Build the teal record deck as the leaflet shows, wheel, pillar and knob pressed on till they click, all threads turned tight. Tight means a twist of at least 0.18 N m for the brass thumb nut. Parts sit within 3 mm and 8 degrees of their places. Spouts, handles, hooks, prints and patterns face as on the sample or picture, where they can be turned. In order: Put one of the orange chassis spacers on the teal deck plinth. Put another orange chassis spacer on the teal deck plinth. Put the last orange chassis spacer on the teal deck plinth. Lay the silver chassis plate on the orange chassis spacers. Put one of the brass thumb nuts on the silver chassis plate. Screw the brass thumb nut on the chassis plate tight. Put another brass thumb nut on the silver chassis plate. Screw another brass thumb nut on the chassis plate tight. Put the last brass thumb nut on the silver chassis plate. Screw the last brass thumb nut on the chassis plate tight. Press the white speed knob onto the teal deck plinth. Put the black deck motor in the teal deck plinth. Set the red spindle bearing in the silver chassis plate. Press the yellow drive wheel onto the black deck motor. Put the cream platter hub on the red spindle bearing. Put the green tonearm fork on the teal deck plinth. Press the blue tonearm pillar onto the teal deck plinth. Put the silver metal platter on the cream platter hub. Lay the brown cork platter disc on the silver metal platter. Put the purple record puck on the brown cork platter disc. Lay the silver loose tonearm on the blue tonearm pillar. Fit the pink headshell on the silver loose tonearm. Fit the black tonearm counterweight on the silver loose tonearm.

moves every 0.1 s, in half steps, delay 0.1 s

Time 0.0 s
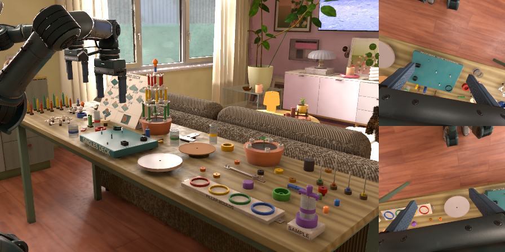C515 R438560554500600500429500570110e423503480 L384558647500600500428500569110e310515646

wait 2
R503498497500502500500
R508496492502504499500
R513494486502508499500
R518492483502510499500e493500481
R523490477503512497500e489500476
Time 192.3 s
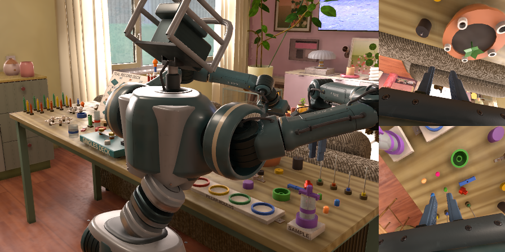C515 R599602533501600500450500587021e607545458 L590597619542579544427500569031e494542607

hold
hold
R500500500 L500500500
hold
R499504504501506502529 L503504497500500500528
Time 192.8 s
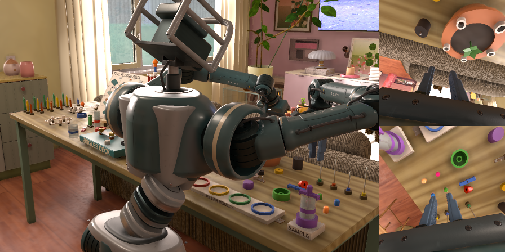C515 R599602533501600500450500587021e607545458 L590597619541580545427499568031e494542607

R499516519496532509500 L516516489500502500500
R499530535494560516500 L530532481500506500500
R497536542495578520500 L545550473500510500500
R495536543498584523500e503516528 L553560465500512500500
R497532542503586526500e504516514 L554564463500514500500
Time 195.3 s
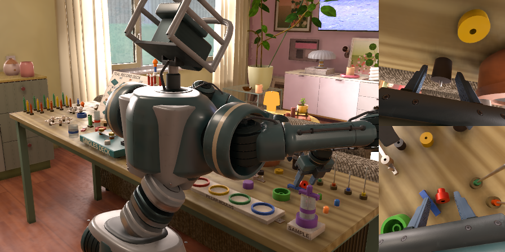C515 R600635559487587548596499527050e610560463 L607632608547579539438499578059e511564598

hold
R500502500500500500471 L500500500500500500472
hold
hold
hold
hold
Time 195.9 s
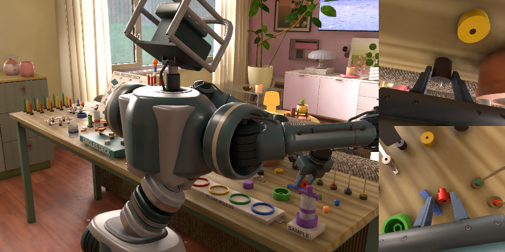C515 R600635559487587547596500528028e610560463 L607632608547579539438499578039e511564598

hold
hold
R500502500500500500493 L500500500500500500490
R500502500500500500504
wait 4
R500502500500500500510
R500502500500500500508
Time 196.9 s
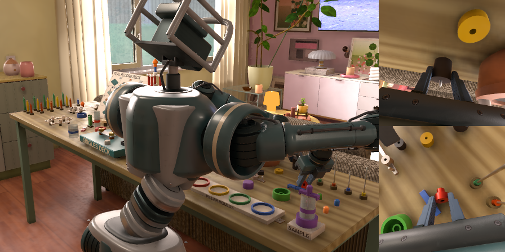C515 R600635559487587548596499527031e610560463 L607632608547579539438499578039e511563598

R498500499500500500500
hold
hold
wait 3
R496500499498500501506
R491500498
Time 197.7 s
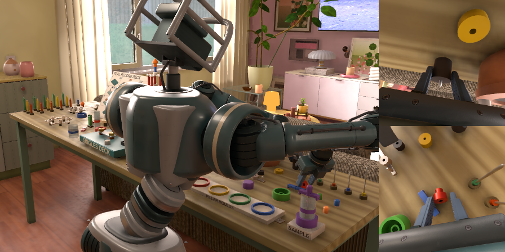C515 R601635559488587548596498527034e610560463 L607632608547579539438499578039e511563598

R487504499
R485508500
hold
R485510498499498504500
hold
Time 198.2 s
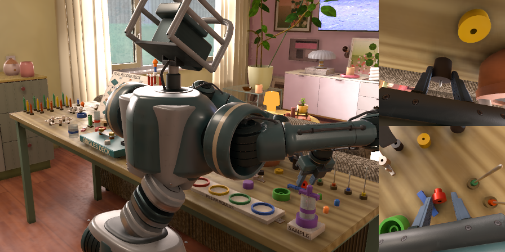C515 R601635560489587548596497526039e610560463 L607632608547579539438499578039e511563598

hold
R487504497497498503481
R487500497
R491498498
R498498501499498502500
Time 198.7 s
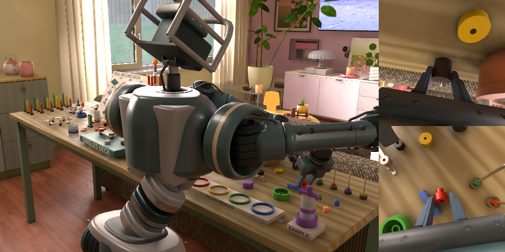C515 R600635559488587548596499527027e610560463 L607632608547579539438499578039e511564598

hold
R500498500501500502492
hold
hold
hold
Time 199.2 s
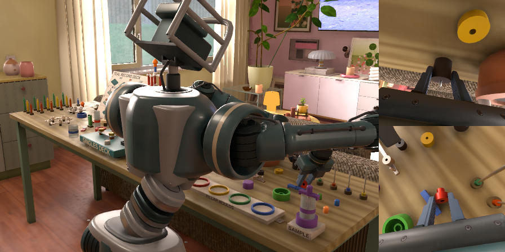C515 R599634559486587547596500528027e610560463 L607632608547579539438499578039e511564598

R500476500 L500470500500498500500
R500446500 L500436500500494500500
R495420491 L499404502500488500500
R493406481 L495390504500484500500
R490402472e490458457 L482384509500482500500
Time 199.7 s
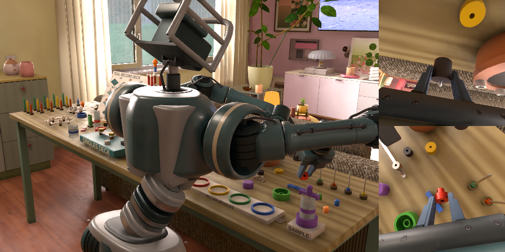C515 R599621558486587547596500528027e609554458 L606617608545579542433499574039e510553598

R486408464 L464390520500480500500
R485426469 L436414538500478500500
R489446476 L408442552500476500500
R495472489 L393470562500474500500
L387488564500474500500
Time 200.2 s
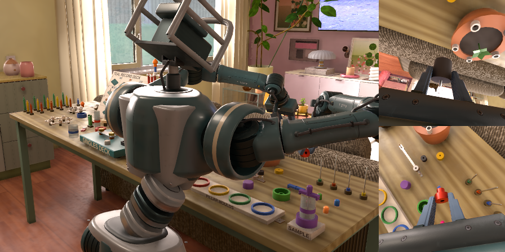C515 R596601550486587548596500528027e607548449 L589593617536579550419500559039e495540606

L385500566501474502500
R500500500 L385502564501472502500
L383502565500472500500e415494529
L383502565500472500500e413494524
L383502565501470502500
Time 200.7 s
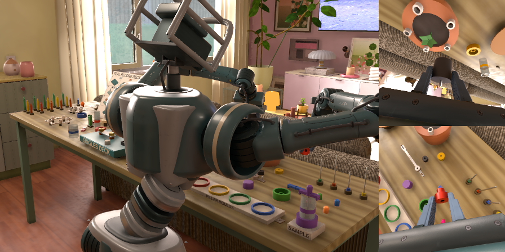C515 R596600550486587547596500528027e607548449 L557592635522579557407500536039e470537616

L384500562501470502500
L384500562500470500500
L384502562500468500500
L384500562500468500500
L384500562501470502500e424516496
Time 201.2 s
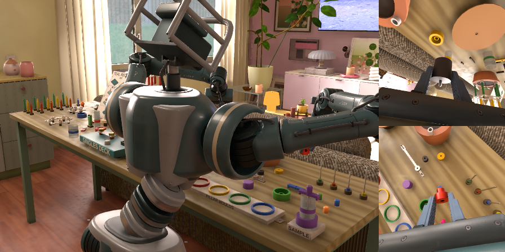C515 R596600550486587547596500528027e607548449 L525593653504579561400500507039e446541619

L384500561501470502500e428518493
L386500560500468500500e431524492
L386504560500468500500e435532491
L386508560501470502500e442540491
L386510560502472501500
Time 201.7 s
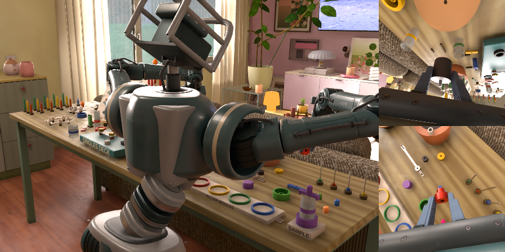C515 R596600550486587547596500528027e607548449 L493594669486579559402499478039e427549616

L386514560502472499500
L388516559500472500500
L387520558501472502500
L389520557501472502500
L390522559500474500500
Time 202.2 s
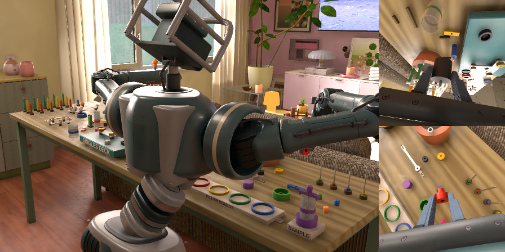C515 R596600550486587547596500528027e607548449 L461599686470579553412499452039e416558613

L390522559502476499500
L389522557502476499500
L389520557500478500500
L392522558501480502500
L399524556502482501500
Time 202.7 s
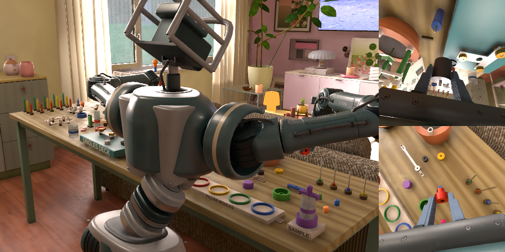C515 R596600550486587547596500528027e607548449 L429605702459580544426499433039e415560613

L408526552502484499500
L432532539502488499500
L457536526502492501500
L483524513
L499508504
